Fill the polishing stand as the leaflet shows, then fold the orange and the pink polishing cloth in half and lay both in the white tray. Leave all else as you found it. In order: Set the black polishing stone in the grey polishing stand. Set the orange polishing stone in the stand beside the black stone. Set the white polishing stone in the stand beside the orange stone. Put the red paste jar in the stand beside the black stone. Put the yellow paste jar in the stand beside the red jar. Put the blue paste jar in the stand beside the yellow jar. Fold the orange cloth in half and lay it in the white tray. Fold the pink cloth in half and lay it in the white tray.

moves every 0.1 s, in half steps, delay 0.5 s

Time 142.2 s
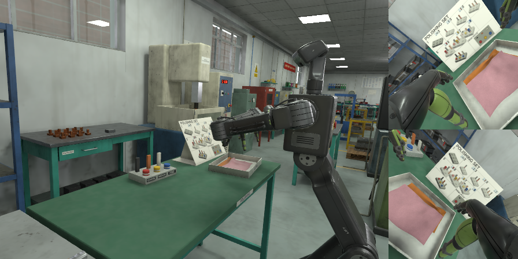C509 R595577651495600502406494533096t515488623i521606624m504607625r488607622l473601604e695520640 L563578591495600502577505437096t515512623i521394624m504394625r487393622l472395602e533542518

done
